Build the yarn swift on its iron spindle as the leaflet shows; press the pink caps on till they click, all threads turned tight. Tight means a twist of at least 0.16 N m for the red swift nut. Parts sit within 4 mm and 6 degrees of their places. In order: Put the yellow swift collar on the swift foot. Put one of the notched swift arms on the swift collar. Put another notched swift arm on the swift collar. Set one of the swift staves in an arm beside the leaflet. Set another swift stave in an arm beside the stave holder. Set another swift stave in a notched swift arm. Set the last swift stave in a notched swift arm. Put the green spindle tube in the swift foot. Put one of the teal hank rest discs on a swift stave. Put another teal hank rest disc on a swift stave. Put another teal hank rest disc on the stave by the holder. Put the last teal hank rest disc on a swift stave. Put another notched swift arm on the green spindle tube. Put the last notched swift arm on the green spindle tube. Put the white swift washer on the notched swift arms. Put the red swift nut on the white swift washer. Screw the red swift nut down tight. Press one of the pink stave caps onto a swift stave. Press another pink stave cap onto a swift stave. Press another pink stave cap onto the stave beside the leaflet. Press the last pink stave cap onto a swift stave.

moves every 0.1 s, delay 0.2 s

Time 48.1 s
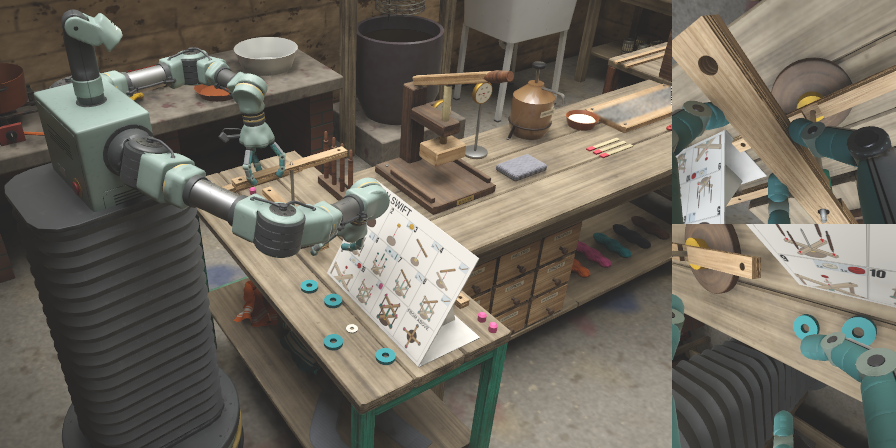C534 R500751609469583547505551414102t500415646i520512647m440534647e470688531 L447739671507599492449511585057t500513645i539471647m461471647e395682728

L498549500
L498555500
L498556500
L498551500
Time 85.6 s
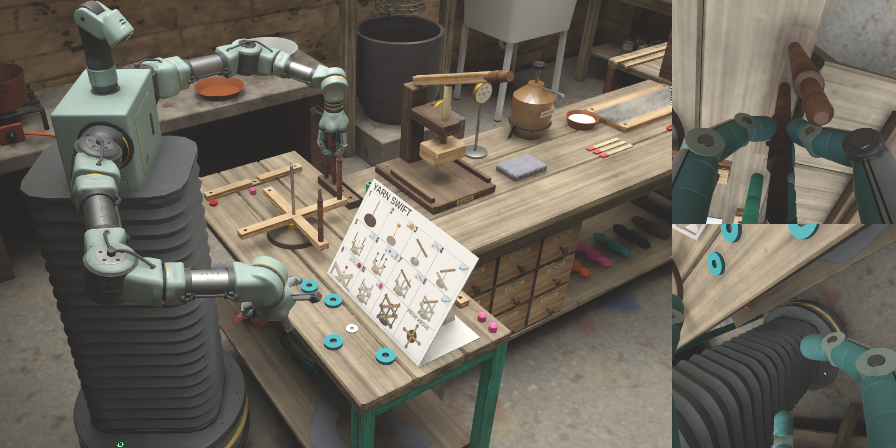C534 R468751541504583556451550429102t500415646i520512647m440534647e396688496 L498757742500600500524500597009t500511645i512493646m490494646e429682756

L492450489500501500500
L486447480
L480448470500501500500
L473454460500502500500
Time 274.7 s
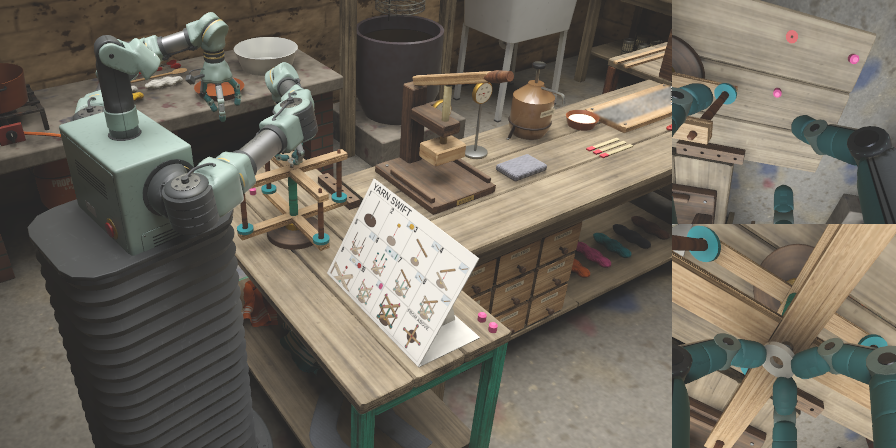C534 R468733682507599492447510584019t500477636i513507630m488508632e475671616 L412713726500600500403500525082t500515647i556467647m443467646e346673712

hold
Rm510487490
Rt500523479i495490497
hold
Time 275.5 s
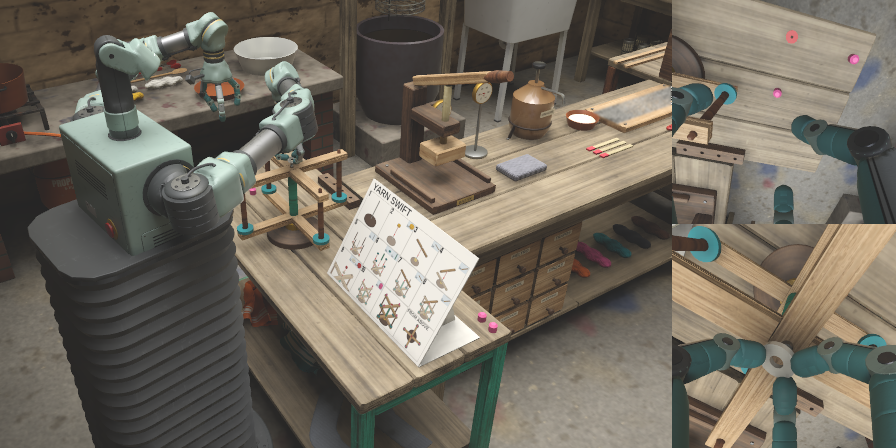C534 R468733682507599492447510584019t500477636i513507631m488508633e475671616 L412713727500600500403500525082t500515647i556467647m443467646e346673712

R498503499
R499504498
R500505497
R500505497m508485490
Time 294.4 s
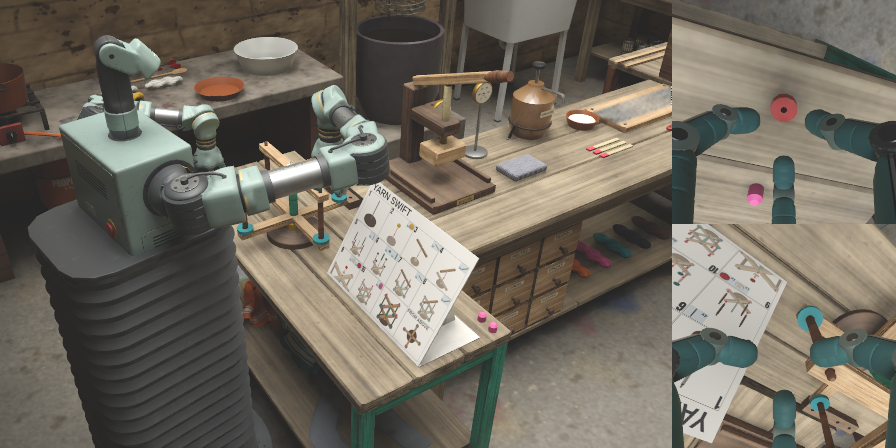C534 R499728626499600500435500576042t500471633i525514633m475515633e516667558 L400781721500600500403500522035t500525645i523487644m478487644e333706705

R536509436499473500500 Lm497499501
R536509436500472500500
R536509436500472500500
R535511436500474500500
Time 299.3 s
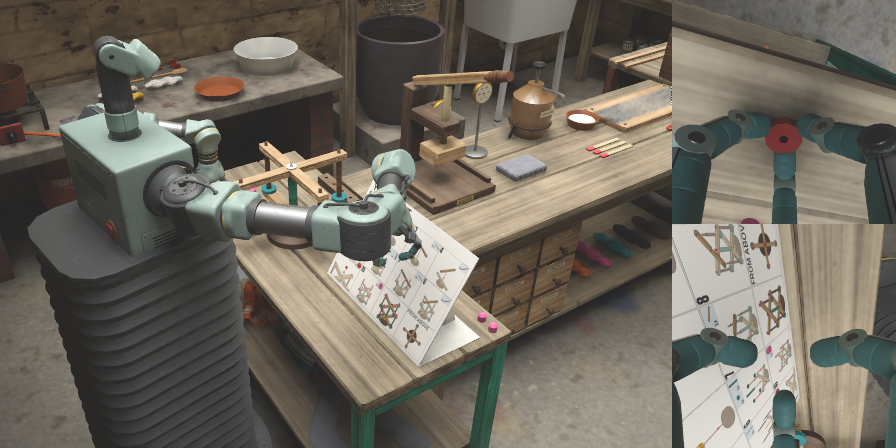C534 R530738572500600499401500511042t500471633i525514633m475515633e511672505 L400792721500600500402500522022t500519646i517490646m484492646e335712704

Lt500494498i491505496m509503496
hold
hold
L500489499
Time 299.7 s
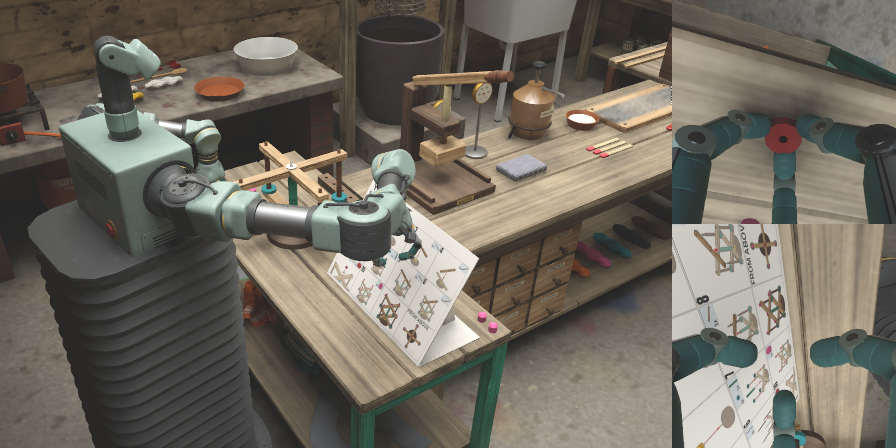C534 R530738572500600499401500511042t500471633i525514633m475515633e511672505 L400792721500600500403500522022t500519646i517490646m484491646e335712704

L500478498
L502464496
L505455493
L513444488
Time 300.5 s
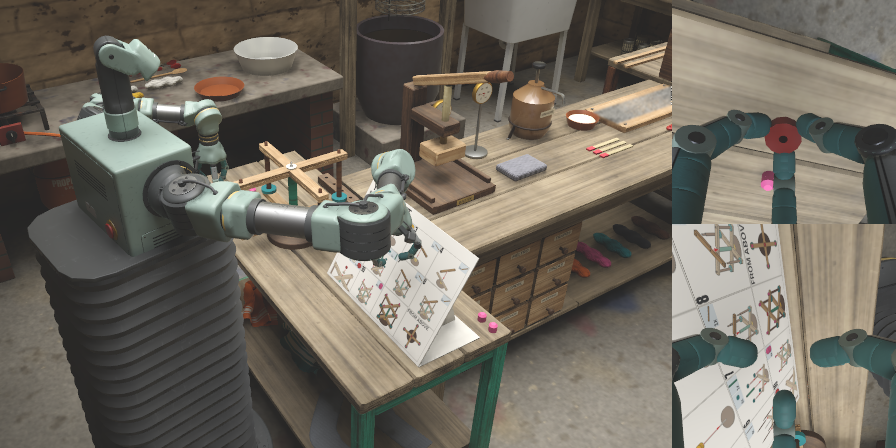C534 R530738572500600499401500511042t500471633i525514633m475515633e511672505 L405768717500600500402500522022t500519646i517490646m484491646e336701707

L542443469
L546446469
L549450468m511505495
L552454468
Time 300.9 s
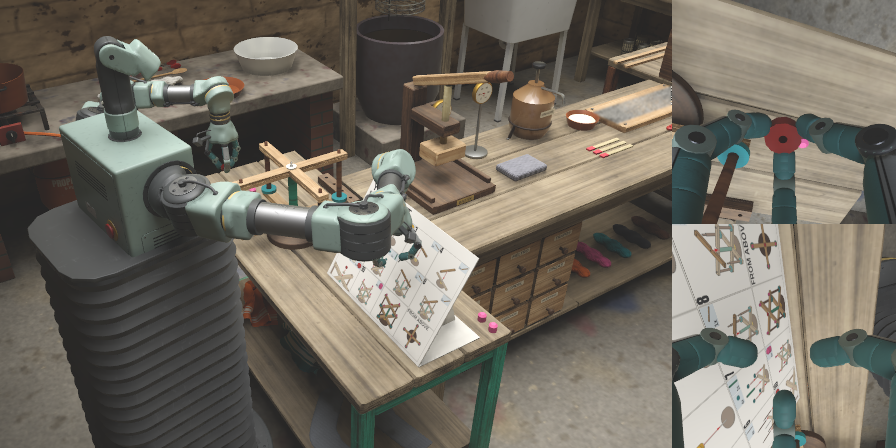C534 R530738572500600499401500511042t500471633i525514633m475515633e511672505 L419748707500600500402500522022t500519646i517490646m484491646e351694711

L555458467
L558462467
L560467467
L559474469
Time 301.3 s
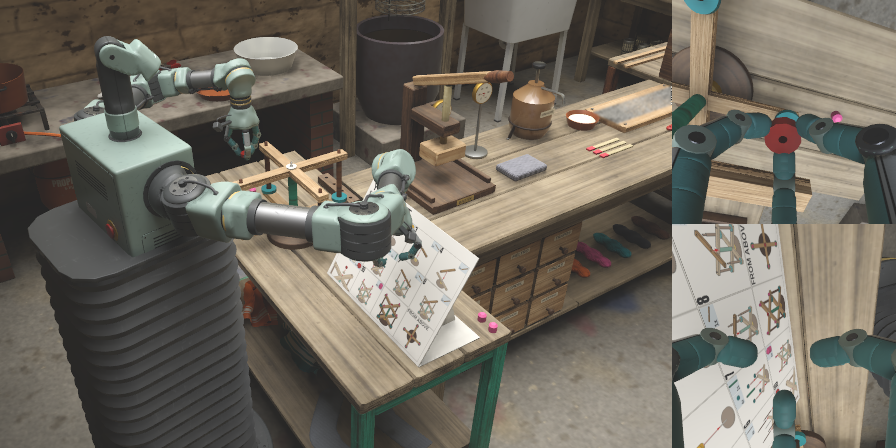C534 R530738572500600499401500511042t500471633i525514633m475515633e511672505 L438732695500600500402500522022t500519646i517490646m484491646e374686710

L555482472
L546493477
L537502482
L523510489
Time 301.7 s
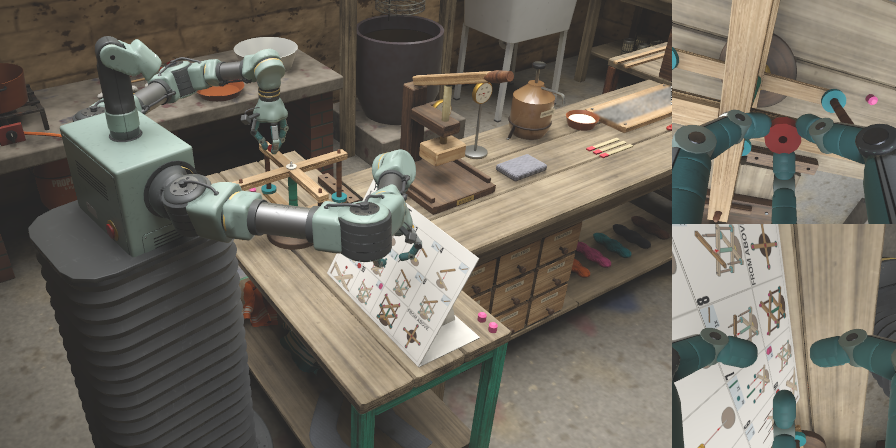C534 R530738572500600499401500511042t500471633i525514633m475515633e511672504 L459724685499600500402499522022t500519646i517490646m484491646e395681704

L512514494
L503511498
hold
hold
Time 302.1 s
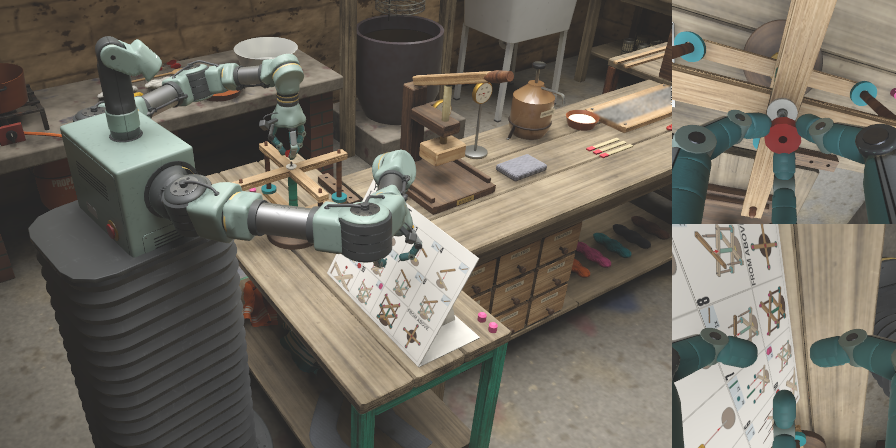C534 R530738572500600499401500511042t500471633i525514633m475515633e511672504 L467727681500600500403500522022t500519646i517490646m484491646e401683700

hold
hold
hold
hold
L497499501
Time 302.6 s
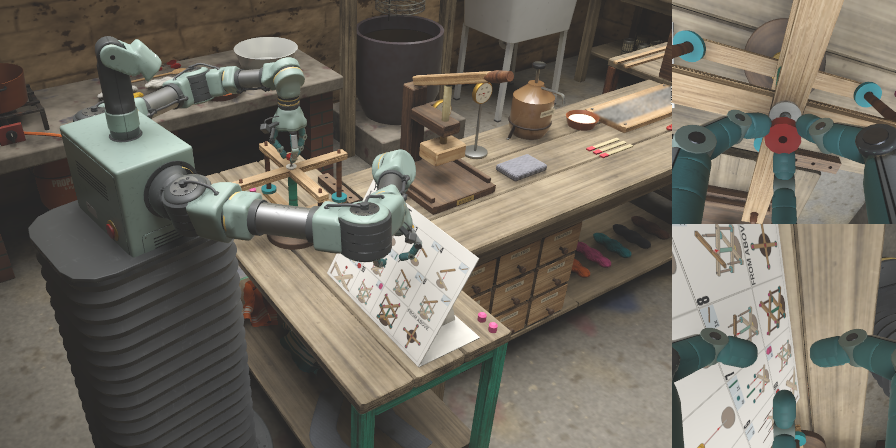C534 R530738572500600499401500511042t500471633i525514633m475515633e511672504 L468728681500600500403500522022t500519646i517490646m484491646e401684700

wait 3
L499499500
L499500500
L499501501
L499502501
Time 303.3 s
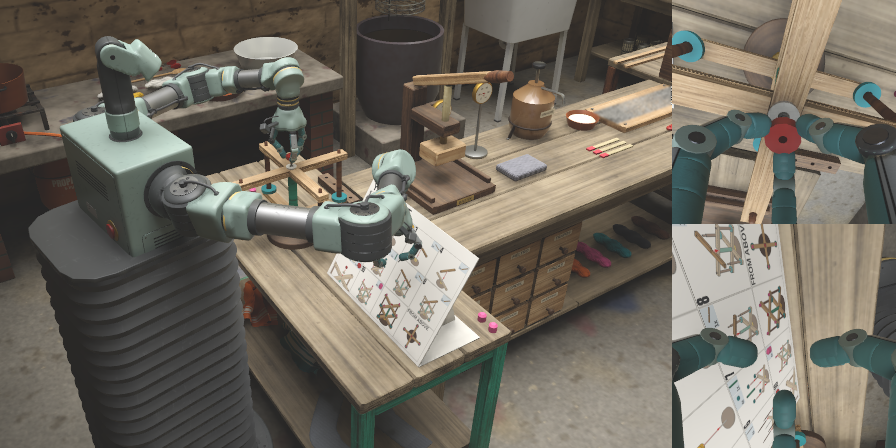C534 R530738572500600499401500511042t500471633i525514633m475515633e511672504 L467728681500600500403500522022t500519646i517490646m484491646e401684700

L498503501
L498503501
L498504500
L499504500
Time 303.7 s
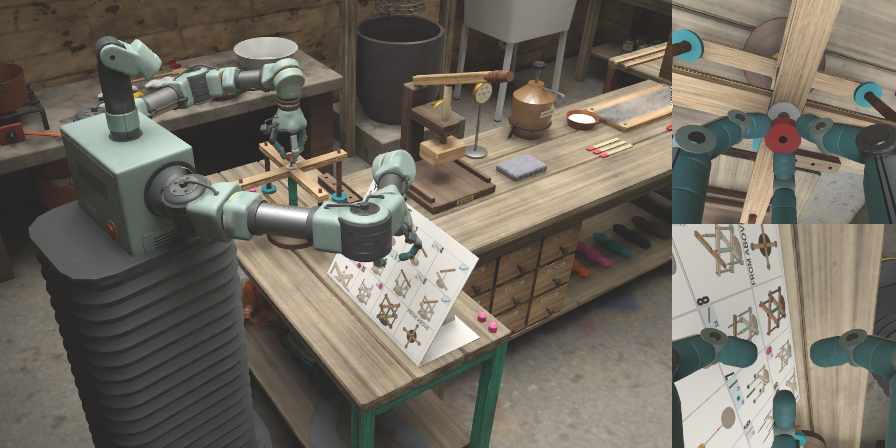C534 R530738572500600499401500511042t500471633i525514633m475515633e511672504 L468729681500600500403500522022t500519646i517490646m484491646e401685700

L499504500
L499504500
L498503500
L498502500
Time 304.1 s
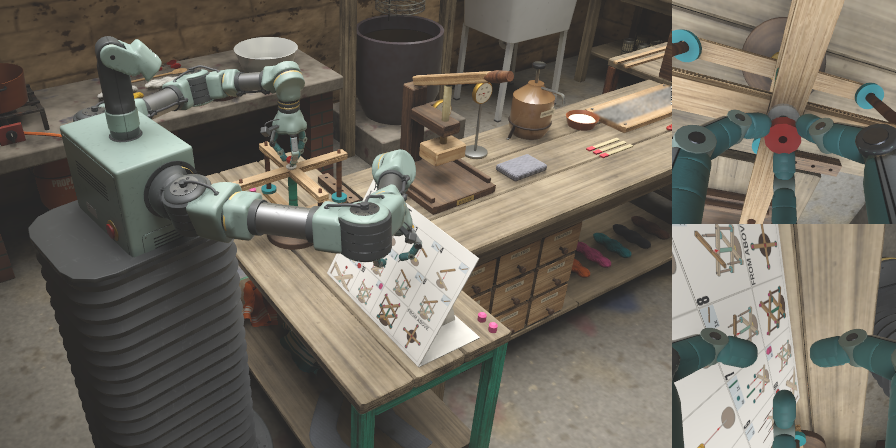C534 R530738572500600499401500511042t500471633i525514633m475515633e511672504 L468731681500600500402500522022t500519646i517490646m484491646e401686700

hold
hold
L498500500500504500500t501484493i479513487m520510489
L498500500500509500500t501475486i468519476m531516478
L498500500500517500500t501473483i466520472m533517474
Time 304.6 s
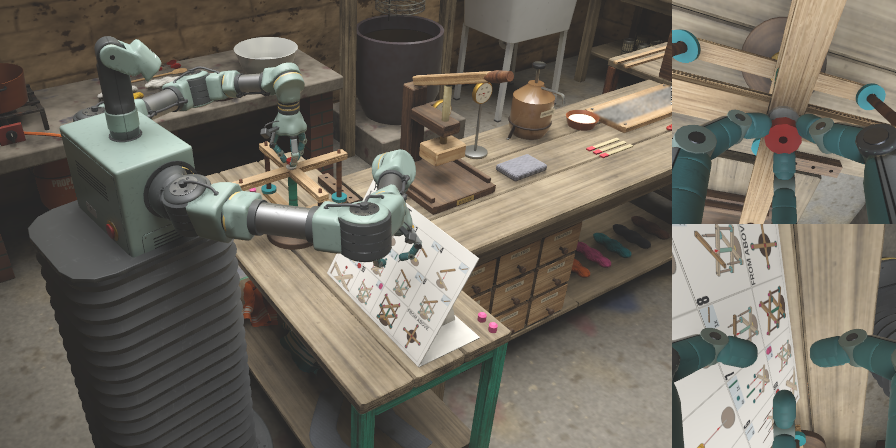C534 R530738572500600499401500511042t500471633i525514633m475515633e511672504 L468732681500600500403500522022t500519645i517491646m484491646e401686700

L499499500500527500500
L499499500500541500500i466521472m533516475
L499499500500555500500t501475484
L499499500500563500500m534515475
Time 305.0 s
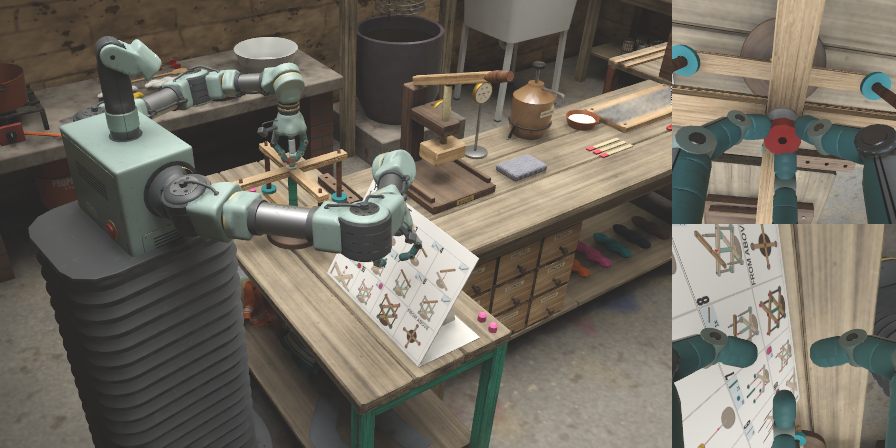C534 R530738572500600499401500511042t500471633i525514633m475515633e511672504 L467732681500600500411500545019t500517645i516490645m485493645e400684701

L498499500500566500500
L498499500500567500500
L498499499500567500500
L498499500500567500500
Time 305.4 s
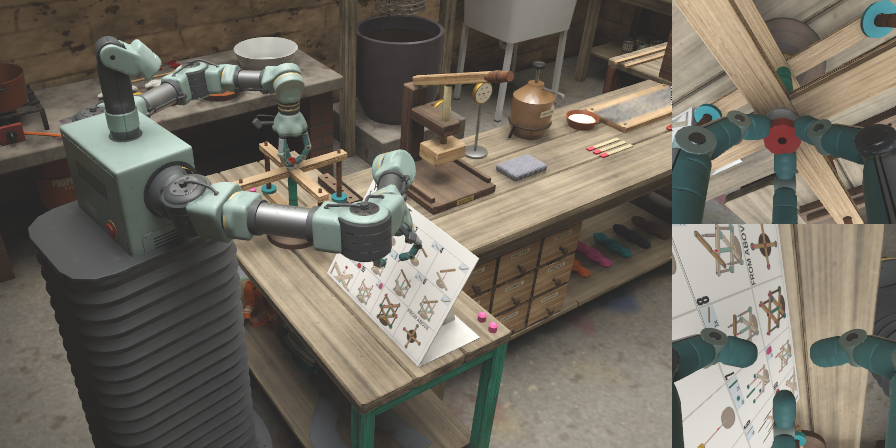C534 R530738572500600499401500511042t500471633i525514633m475515633e511672504 L468732681500600500465500594019t500517645i516490645m485492645e400679701

L498499500500567500500e501491499
L498499500500568500500
L497499500500568500500
L497499500500567500500
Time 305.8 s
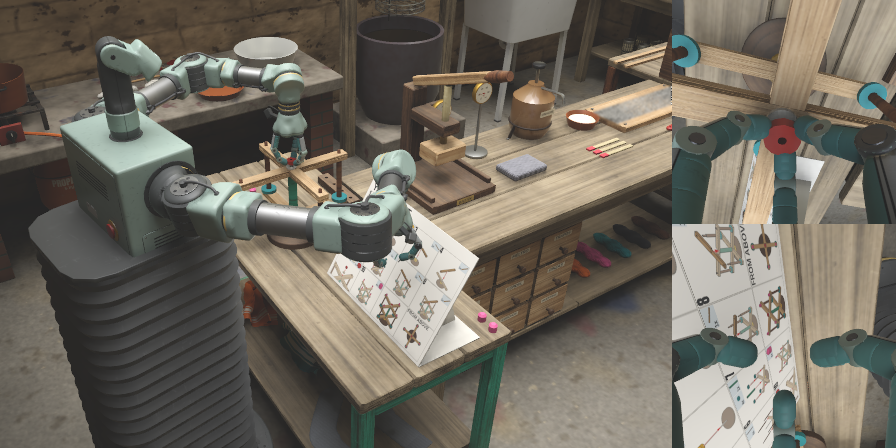C534 R530738572500600499401500511042t500471633i525514633m475515633e511671504 L468732681500600500544500590019t500517644i516490645m485492645e400674701

L497499501500567500500t501475485i467523472m535514475
L498499501500567500500
L498499501500567499500
L498499501500567499500
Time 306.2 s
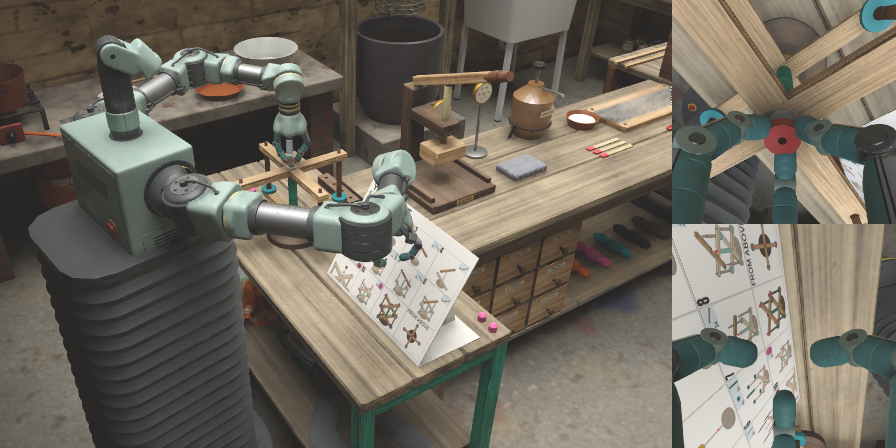C534 R530738572500600499401500511042t500471633i525514633m475515633e511671504 L468732681500600500596500529019t500517645i516490645m485492645e400670701

L498499502500567499500
L498499502500568500500
L498499502501568500500
L499499502501567500500
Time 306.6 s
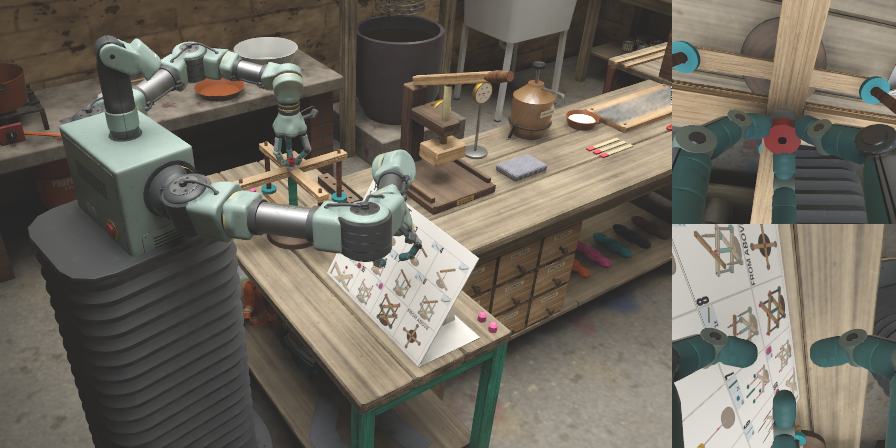C534 R530738572500600499401500511042t500471633i525514633m475515633e511671505 L467732681500600500587500450019t500517645i516491645m485492645e400666700

L499499502500567499500
L499499502500567500500
L499499502500568500500
L500499501500568500500
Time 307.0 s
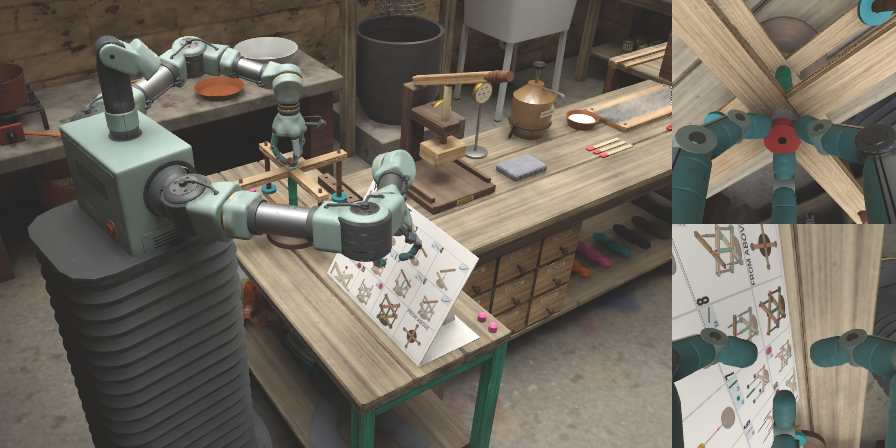C534 R530738572500600499401500511042t500471633i525514633m475515633e512671505 L467732681500600500523500403019t500517645i516491645m485492645e400662699

L500499501500567500500
L500499501500567500500
L500499501500564500500e502499498
L500499500500545500500
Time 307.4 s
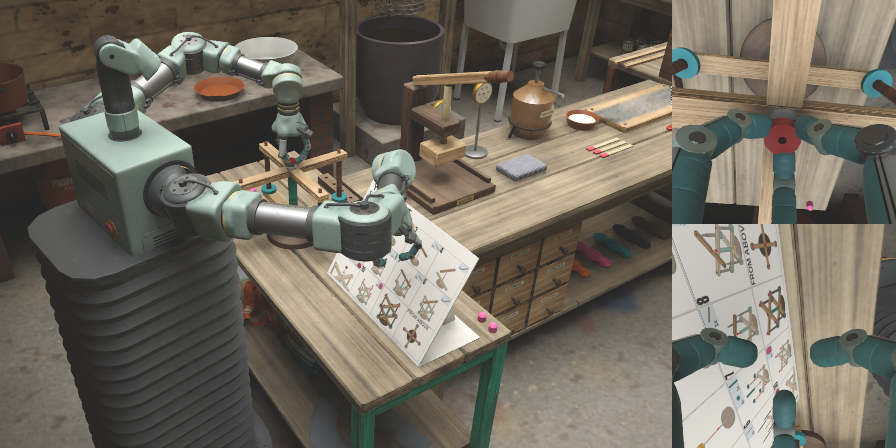C534 R530738572500600499401500511042t500471633i525514633m475515633e511671505 L467732681500600500445500417019t500517645i517491645m485492645e400659699

L500499500500523500500
hold
L500499500500502499500t501475485i466520472
hold
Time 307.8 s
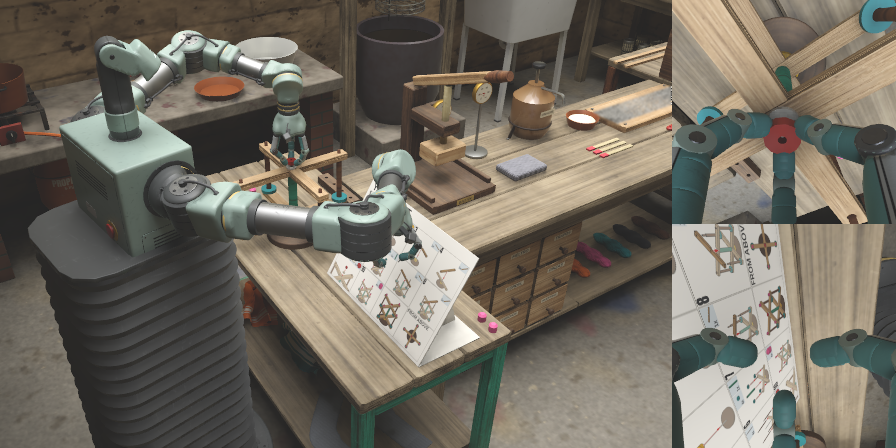C534 R530738572500600499401500511042t500471633i525514633m475515633e511672505 L467732681500600500412500453019t500517645i517491645m486492645e400659698

hold
L500499500500496500500t501481490i473517481m526512484
L500499500500491500500t500493497i490506495m510504496
L500499500500482500500t500501500i501500500m499500500
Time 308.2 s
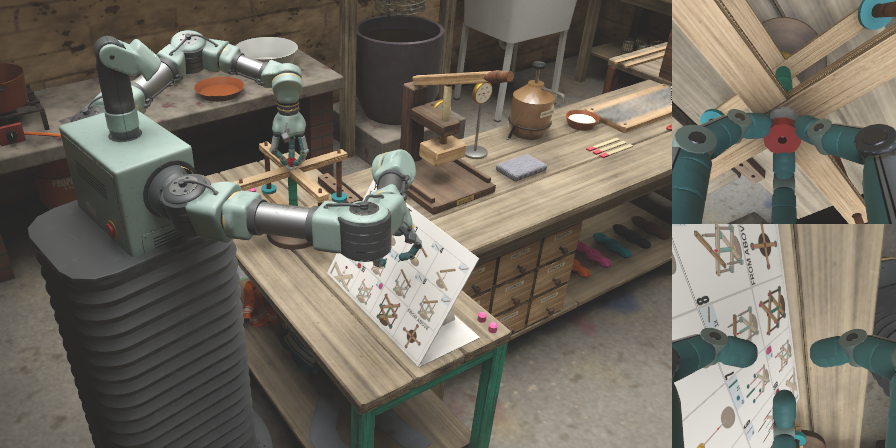C534 R530738572500600499401500511042t500471633i525514633m475515633e511672504 L467732681500600500411500454020t500517645i517491645m485492645e400659699

L499499500500473500500t500502500i501499500m498499500
L499500499500459500500t500502500i502498500m498498500
L499500499500447500500m498498500
L499499500500439500500t500501499
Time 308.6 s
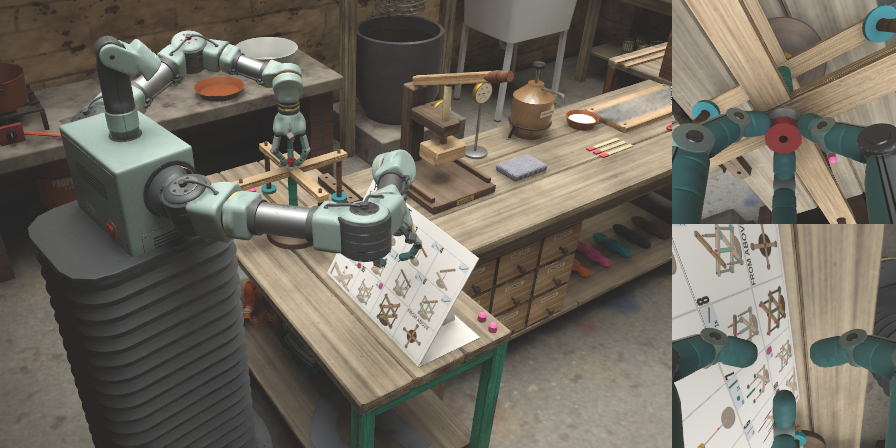C534 R530738572500600499401500511042t500471633i525514633m475515633e511672504 L467732681500600500424500435025t500521646i519491646m483491646e400660699

L498499500500436500500i501499500
L498498500501436499500t500499500
L498499500501436500500t500499500
L498499500500436500500
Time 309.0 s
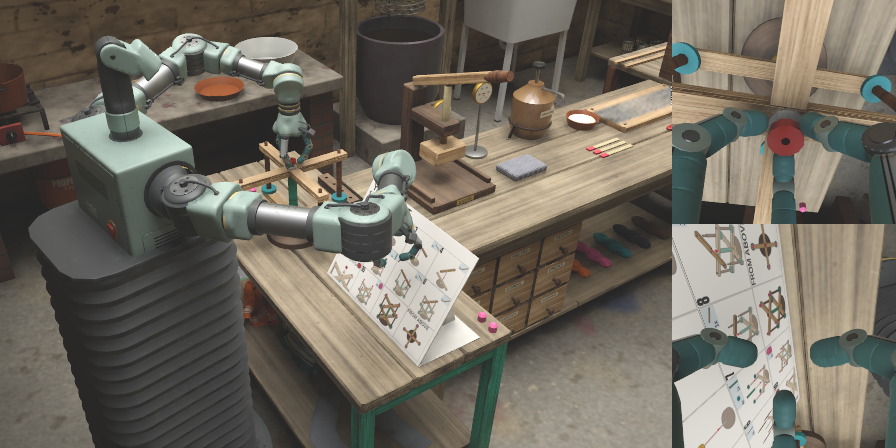C534 R530738572500600499401500511042t500471633i525514633m475515633e511672504 L468732681500600500487500401029t500523645i520489646m482489646e400662699

L499499500500436500500
L498499500500436499500m498500500
L499499500500436499500
L498499500500436500500e500514502
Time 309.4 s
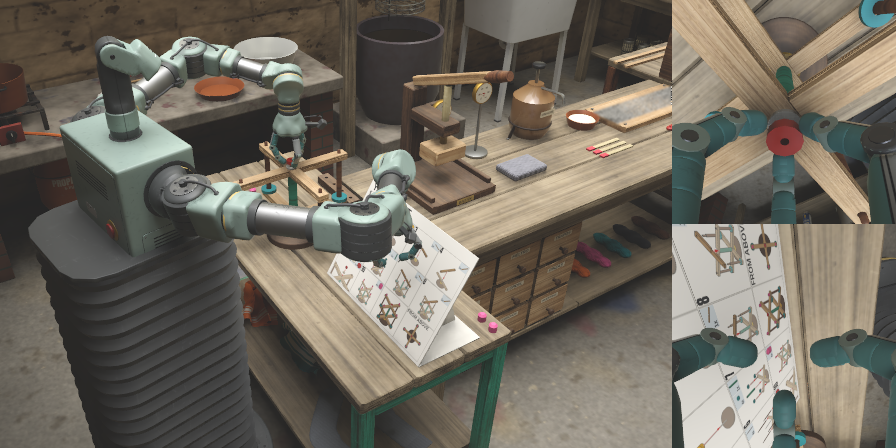C534 R530738572500600499401500511042t500471633i525514633m475515633e511672504 L468732681500600500560500420029t500522645i520489646m481489646e400665700

L498498500500436500500t500502500i501499500m499499500
L498499500500436500500t500503501m499499500
L498499500500436500500m499499500
L499499499500436500500t500502501
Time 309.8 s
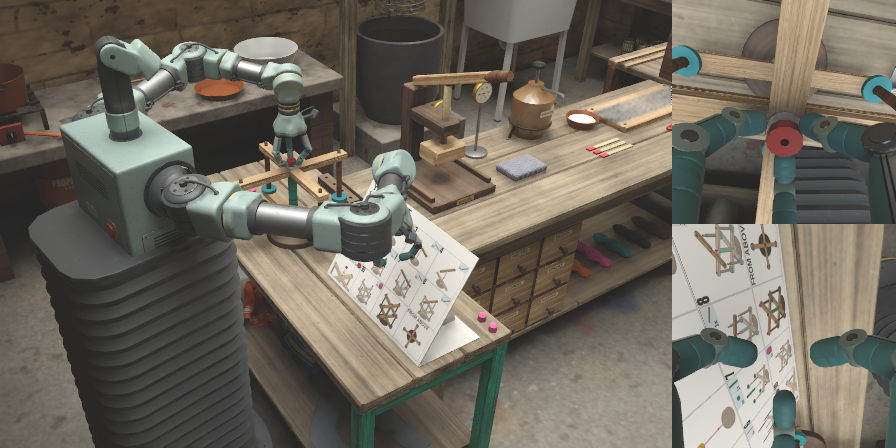C534 R530738572500600499401500511042t500471633i525514633m475515633e511671504 L467732681500600500599500485031t500523645i521488646m480489646e399669701

L499499499500436500500i501499501m499499501
L499499500500436500500
L498499500500436500500
L498499500500436500500
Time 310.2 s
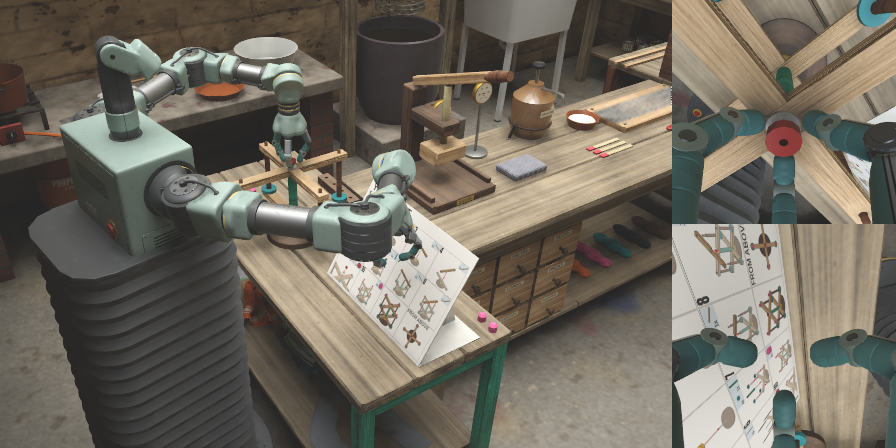C534 R530738572500600499401500511042t500471633i525514633m475515633e511671504 L468732681500600500581500559034t500525646i522488646m478488647e400672701

L498499500500436500500
L498499500500436500500
L498498500500436500500e504516499
L498499500500436500500
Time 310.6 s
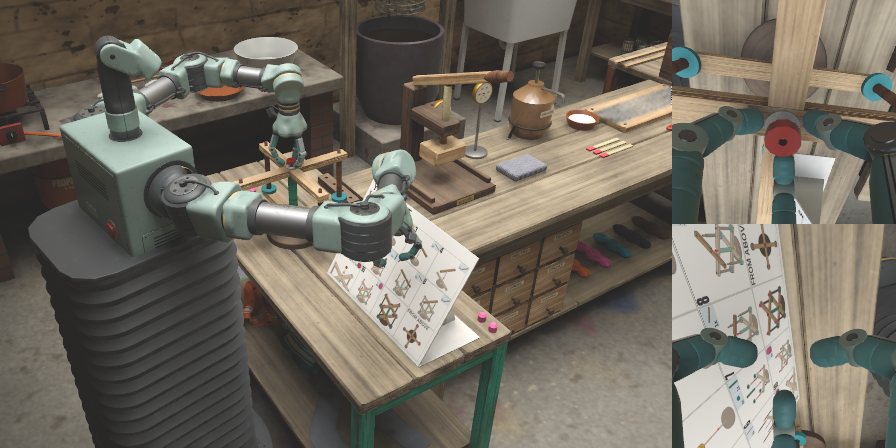C534 R530738572500600499401500511042t500471633i525514633m475515633e511671504 L468732681500600500516500599035t500525646i522487647m478487647e400676701

L499499500500436500500
L499499500500436500500
L498499500500436500500
L498499500500436500500
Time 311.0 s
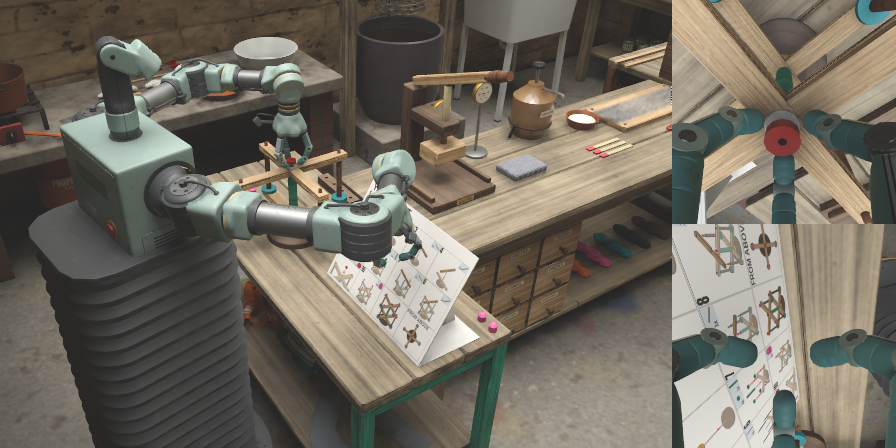C534 R530738572500600499401500511042t500471633i525514633m475515633e511672504 L468732681500600500442500582035t500525646i522487647m478487647e400682701

L498499499500440500500
L498499500500458500500
L498499500
L498499500500493500500
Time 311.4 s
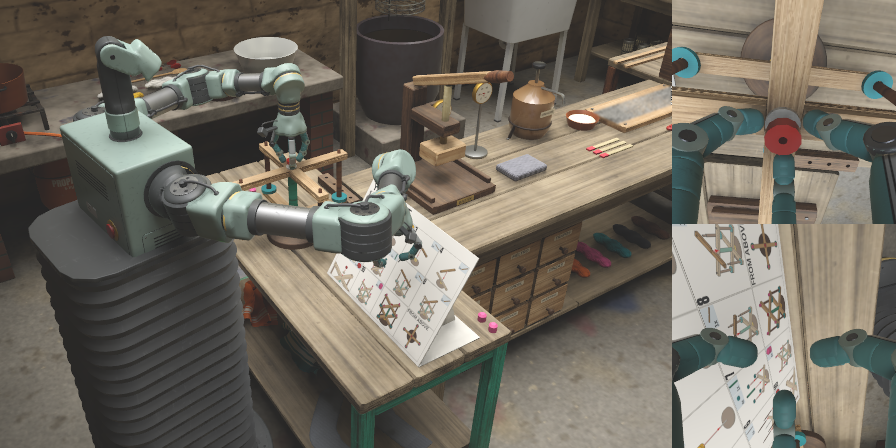C534 R530738572500600499401500511042t500471633i525514633m475515633e511672504 L468732681500600500402500521035t500525646i522487647m478487647e401686700

hold
hold
L499498500500504500500t500496501i496502500m504503500
L499498500500509500500i495503500m505503500
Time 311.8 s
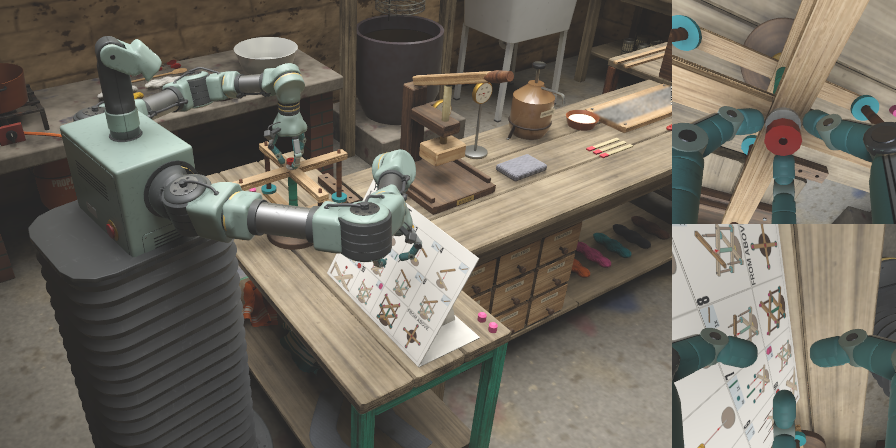C534 R530738572500600499401500511042t500471633i525514633m475515633e511672504 L467732681500600500400500509035t500525646i522487647m478487647e401687700

L499497500500518500500t500495500i495503500m505503500
L498498500500527499500t500494500i495503500m505503500
L498498500500540499500t500498499i495503499m505503499
L498499500500552500500t500494497i492505496m508504496
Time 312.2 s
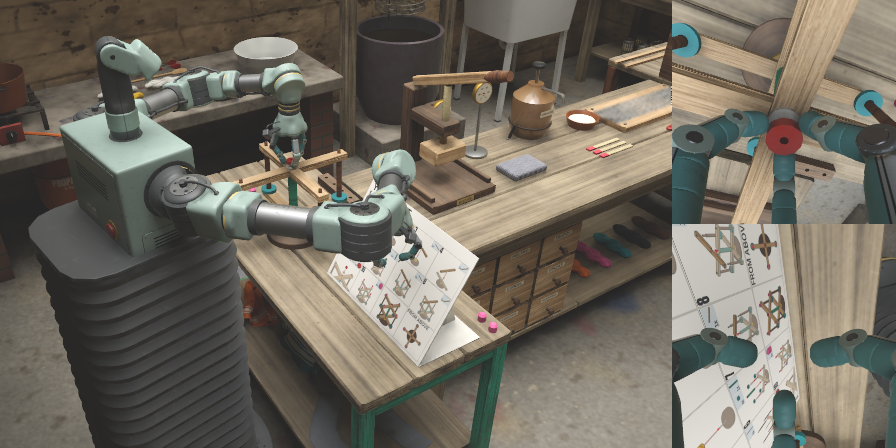C534 R530738572500600499401500511042t500471633i525514633m475515633e511672504 L468732681500600500403500523025t500521647i518490647m482490647e401685701

L498499500500560500500t500483491i479513486m523511486
L498499500500563500500t500473484i468520475m534518474e501488500
L498498500500564500500t500471482i466522471m537519470
L498498499500564500500i466522471
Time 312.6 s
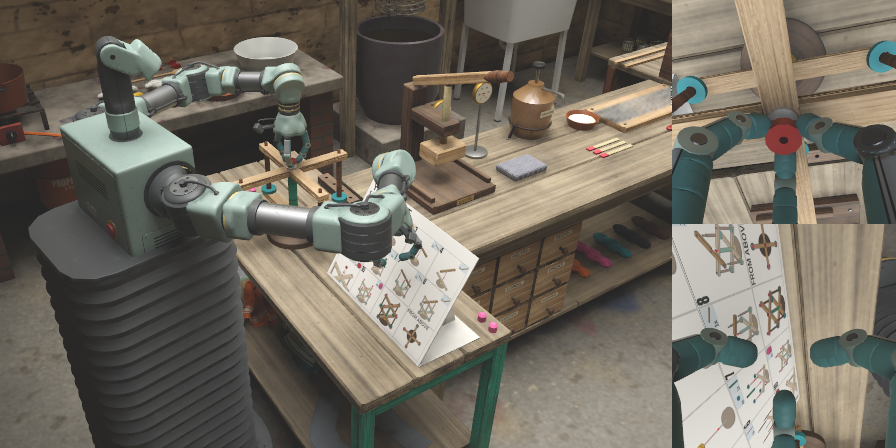C534 R530738572500600499401500511042t500471633i525514633m475515633e511672504 L468732681500600500434500576021t500518646i516490646m484492646e400681701

L498498499500564500500m536517471
L498498500500564500500t500473483i466523471
L498497500500564500500m536516472
L498497500500564500500
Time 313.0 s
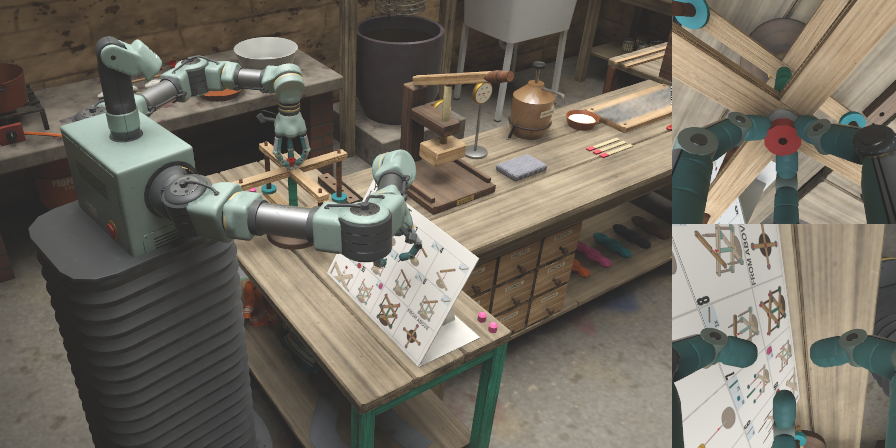C534 R530738572500600499401500511042t500471633i525514633m475515633e511672504 L468732681500600500506500600019t500517645i515489646m484494646e400676701

L498497500500564499500
L498498500500564499500m537515472
L498498500500564499500
L498498501500564500500
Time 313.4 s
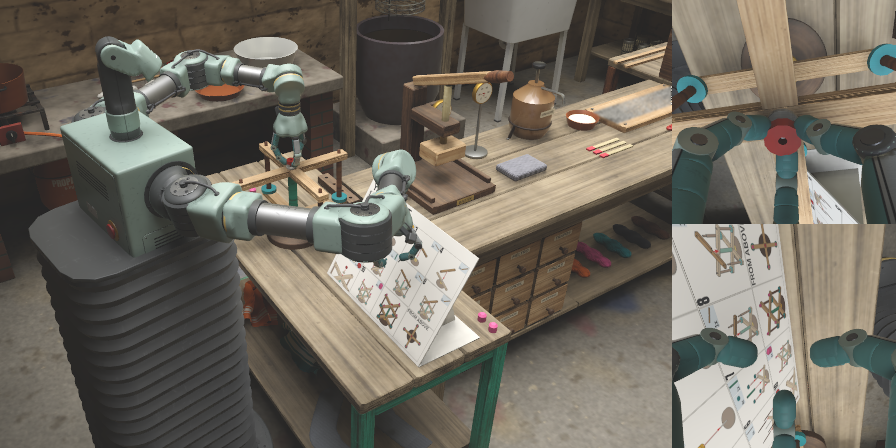C534 R530738572500600499401500511042t500471633i525514633m475515633e511672504 L468732681500600500574500567019t500517645i515489646m484494646e399671701

L498497501500564500500
L498497501500564500500i467524470m537514471
L498497501500564499500
L498498501500564499500
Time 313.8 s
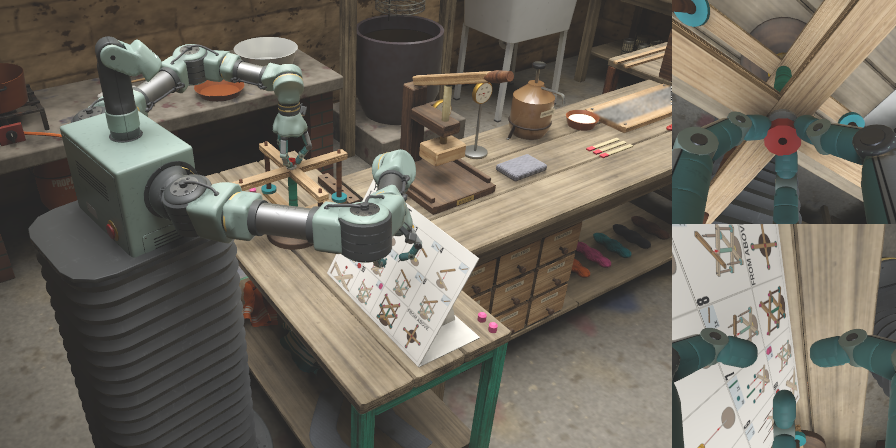C534 R530738572500600499401500511042t500471633i525514633m475515633e511672504 L468732681500600500600500495019t500517645i515490646m484493646e400667700

L499498502500564499500e502494498
L499497502500564500500
L499497502500564500500
L500498501500564500500
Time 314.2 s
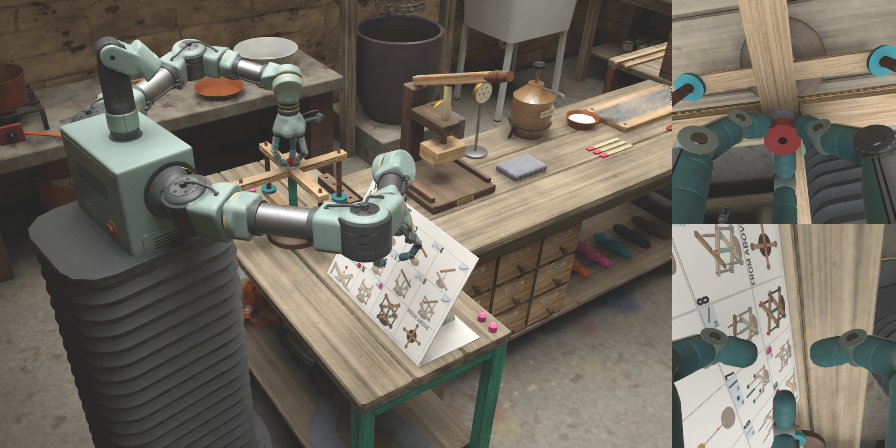C534 R530738572500600499401500511042t500471633i525514633m475515633e511671504 L467733681500600500568500427019t500517645i516491646m485492646e400664700

L500497501500564499500
L500497501500564499500
L500497501500564499500
L500497500500564500500t500473484i466522471m536514472
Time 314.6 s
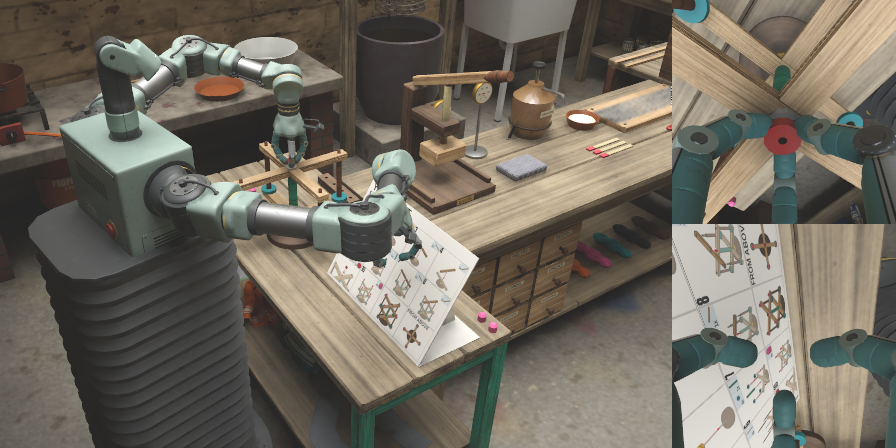C534 R530738572500600499401500511042t500471633i525514633m475515633e511672505 L467733681500600500497500400019t500517645i516491646m485492646e400661699

L500497500500564500500
L500497500500561500500
L500497499500543499500
hold
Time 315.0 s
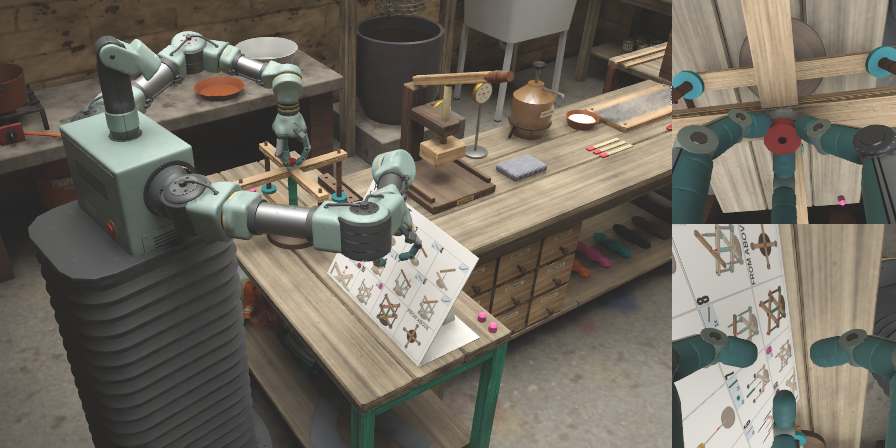C534 R530738572500600499401500511042t500471633i525514633m475515633e511672504 L467733681499600500428500430019t500517645i517491646m486492646e400659698

hold
L500497499500502500500
hold
Li464521470
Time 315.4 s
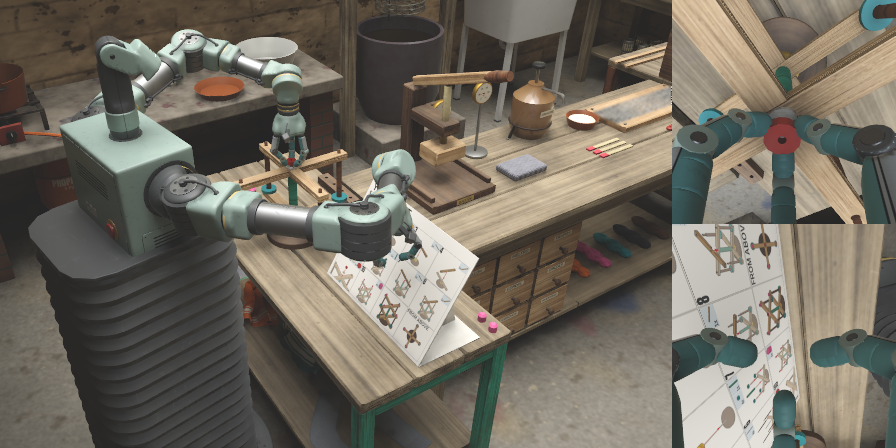C534 R530738572500600499401500511042t500471633i525514633m475515633e511672504 L467733681500600500412500453020t500517645i517491646m486491646e400658698

hold
Lt500479489i471517480m527513482
L500497498500495500500t500493497i489506495m510504495
L500497498500490500500t500501500i501500500m500499500
L500498498501482499500t500502500i501499500m499499500
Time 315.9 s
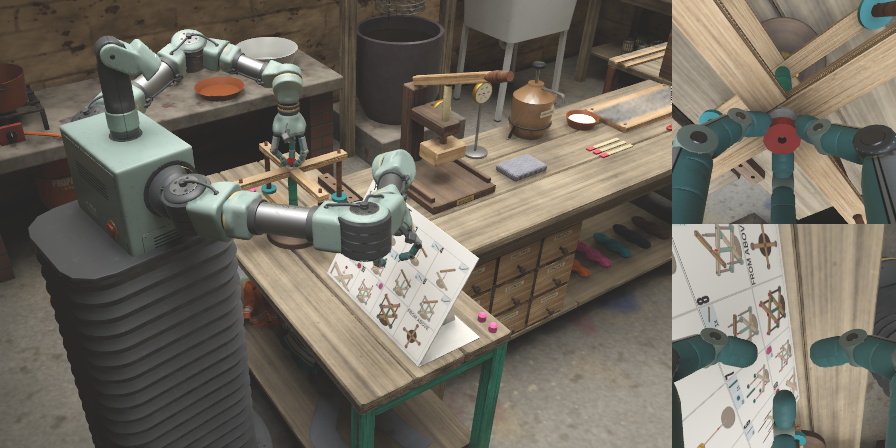C534 R530738572500600499401500511042t500471633i525514633m475515633e511672504 L467733681500600500411500454020t500518646i518491646m486491646e400658698

L500498499501473499500t500502500i502499500m498499500
L499498499500459500500t500503499i503498499m497498499
L499499500500447500500t500504500i503497500m495497500e503510501
L498499500500440500500t500504500m495498500
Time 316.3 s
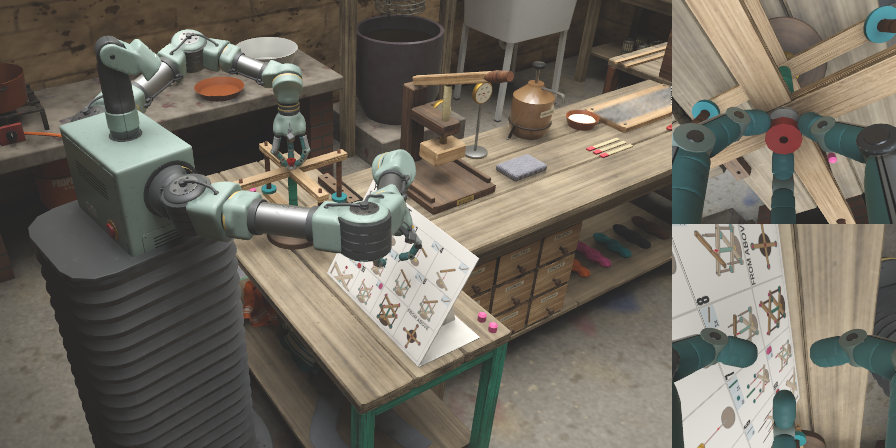C534 R530738572500600499401500511042t500471633i525514633m475515633e511672504 L468732681500600500425500434027t500522647i520490647m483489647e400659698

L498500500500437499500
L498499500500436499500t500501500
L498499500500436500500
L498499500500436500500
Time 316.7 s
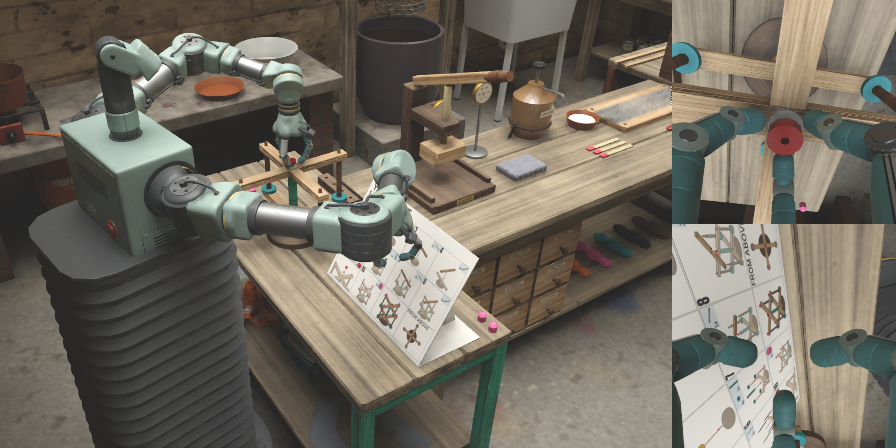C534 R530738572500600499401500511042t500471633i525514633m475515633e511671504 L468732681500600500487500401035t500526646i522488647m478487646e400662699

L498499500500436500500
L498499500500436500500
L498499500500436499500
L498499500500436500500
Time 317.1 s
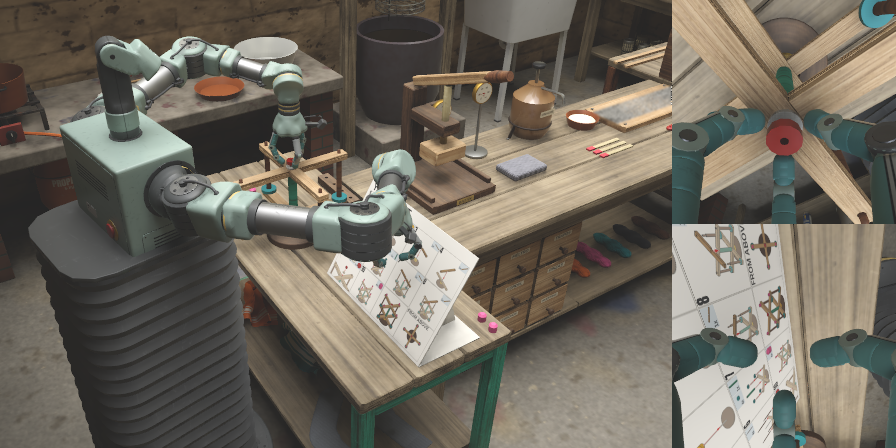C534 R530738572500600499401500511042t500471633i525514633m475515633e511671504 L468732681500600500560500420035t500526646i522488647m478487646e400664700

L498498500500436500500
L499498500500436500500e504514500
L499499499500436500500
L498500500500436500500
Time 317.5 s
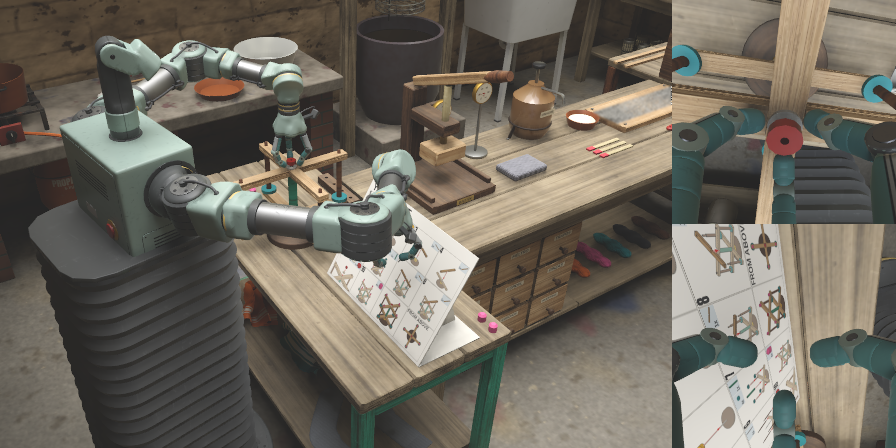C534 R530738572500600499401500511042t500471633i525514633m475515633e511671504 L467732681500600500599500485035t500526646i522488647m478487646e400668700

L498499500500436500500
L498499500500436500500
L499499499500436500500
L498499500501436500500
